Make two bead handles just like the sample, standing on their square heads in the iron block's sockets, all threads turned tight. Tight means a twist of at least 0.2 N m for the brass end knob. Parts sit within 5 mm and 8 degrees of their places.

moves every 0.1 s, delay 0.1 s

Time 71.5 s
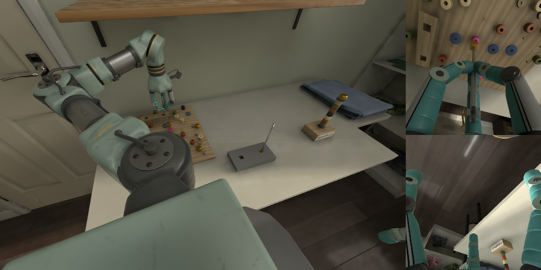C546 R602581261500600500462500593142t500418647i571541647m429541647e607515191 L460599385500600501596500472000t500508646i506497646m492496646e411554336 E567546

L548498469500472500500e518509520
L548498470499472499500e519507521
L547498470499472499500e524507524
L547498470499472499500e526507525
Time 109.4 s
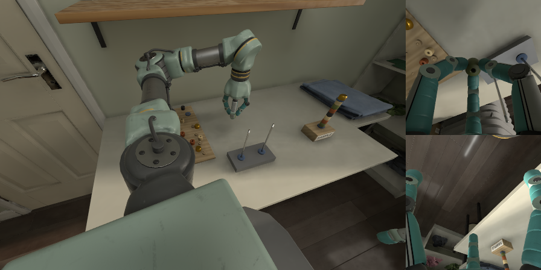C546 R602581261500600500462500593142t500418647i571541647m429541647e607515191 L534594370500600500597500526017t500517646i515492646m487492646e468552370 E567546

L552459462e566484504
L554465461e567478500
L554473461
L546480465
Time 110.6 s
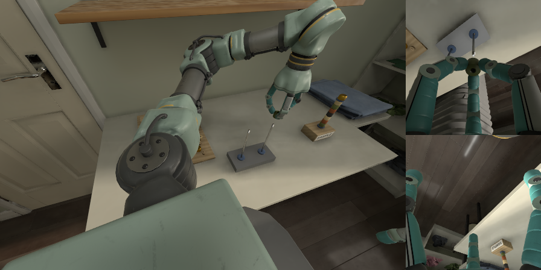C546 R601581261500600500462500593142t500418647i571541647m429541647e607515191 L561579350500600500597500526017t500517646i515492646m487492646e498544369 E567546

L500520497
L499520498
L499518498
L499514499
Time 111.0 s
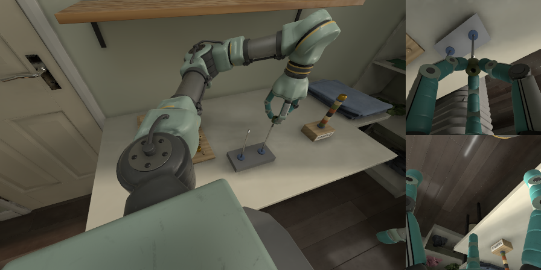C546 R601581261500600500462500593142t500418647i571541647m429541647e606515191 L562584350500600500597500526017t500517646i515492646m487492646e498547370 E567546

L499509498
hold
hold
hold
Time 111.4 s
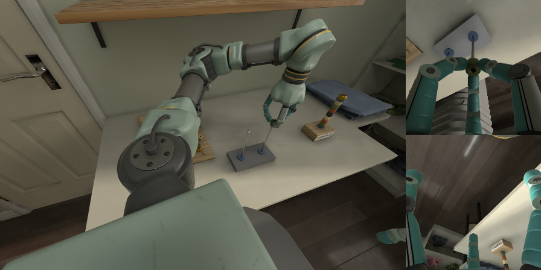C546 R601581261500600500462500593142t500418647i571541647m429541647e607515191 L561588350500600500597500526017t500517646i515492646m487492646e498549370 E567546

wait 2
L499512499
L499527499
L499546499
L500558499
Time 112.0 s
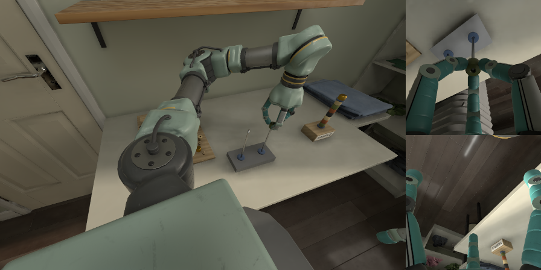C546 R601581261500600500462500593142t500418647i571541647m429541647e607515191 L561594350500600500597500526017t500517646i515492646m487492646e497553370 E567546

L500557499
L499548498t500492497i490507495m508505496
L499531498t500497499i496502498m503502499
Lt500501500i501500500m499500500
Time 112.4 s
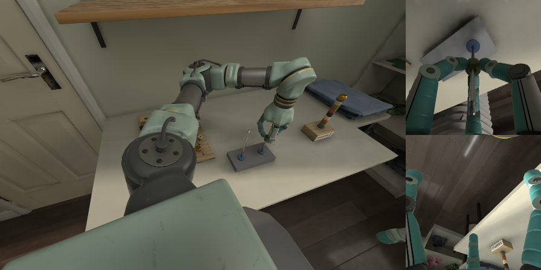C546 R601581261499600500462500593142t500418647i571541647m429541647e606515191 L561610350500600500597500526018t500517646i515492646m486492646e495561370 E567546

Lt500502500i502499500m498499500
Lt500503500i503499500m498498500
Lt500503500i503498500m497498500
hold
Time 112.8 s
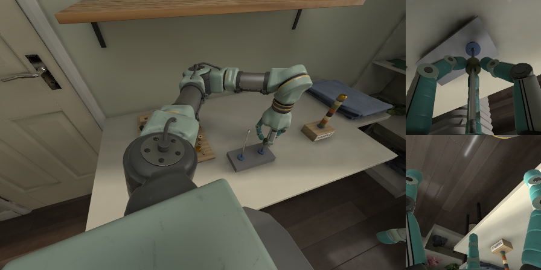C546 R601581261500600500462500593142t500418647i571541647m429541647e607515191 L561612350500600500597500525023t500520647i518490647m484491646e495562370 E567546

Lm497498500
L499497499t500501500
L499487499
L500473499
L500454499
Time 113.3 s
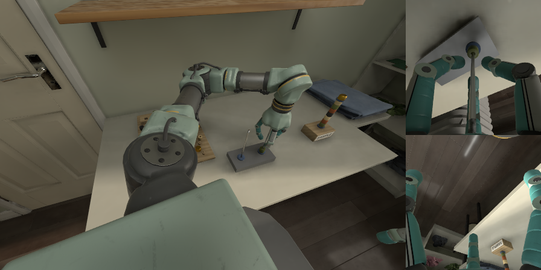C546 R601581261500600500462500593142t500418647i571541647m429541647e607515191 L561611350500600500597500526028t500522647i520489647m481489646e495562370 E567546

L500438499
L498431499
L495431500
L487446504500501500500
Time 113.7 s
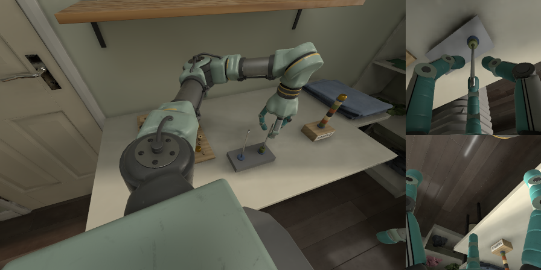C546 R601581261500600500462500593142t500418647i571541647m429541647e607515191 L561596350500600500597500526029t500522647i520489647m481489646e496554370 E567546

L477463511500502500500
L461483520500503500500
L447497527500505500500
L439511531500506500500
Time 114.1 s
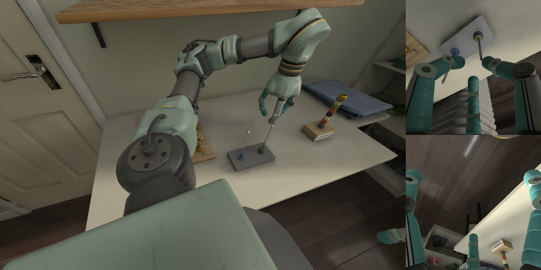C546 R601581261499600500462500593142t500418647i571541647m429541647e606515191 L554583354500600500597500524029t500522647i520489647m481489646e487546371 E567546

L437521532500507500500
L438531531500507501500
L440537531500507501500
L440538531500508501500
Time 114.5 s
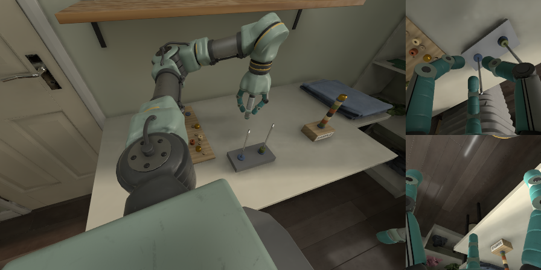C546 R601581261500600500462500593142t500418647i571541647m429541647e607515191 L538588363500600500598500518029t500522647i520489647m481489646e471549370 E567546

L439535532500508500500
L436528533501508500500
L433522534501508500500
L432517535501508500500
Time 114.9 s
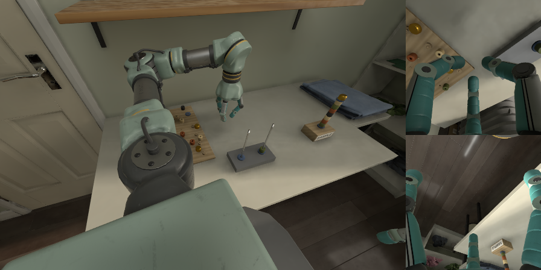C546 R602581261499600500462500593142t500418647i571541647m429541647e607515191 L520599373500600499600500510029t500522647i520489647m481489647e451552366 E567546

L431515536500508500500
L431514536500508500500
L431514536500508500500e461497475
L431514536501508500500e465500476
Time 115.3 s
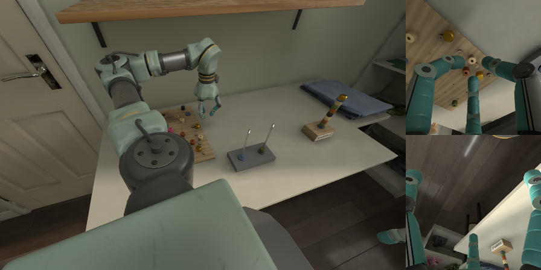C546 R602581261500600500462500593142t500418647i571541647m429541647e607515191 L500605384500600500600500501029t500522647i520489647m481489647e435550358 E567546

L431514536501509500500
L431514536501508500500
L431515536500508500500
L431515536500508500500
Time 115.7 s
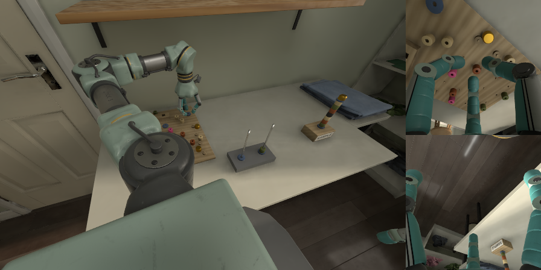C546 R602581261500600500462500593142t500418647i571541647m429541647e607516191 L477610396500600500600500491029t500522647i520489647m481489646e423550349 E567546

L431515536501508500500e491499492
L431515536501508500500e496503497
L431514536501507500500e500505500
L432515535501506500500e506506507
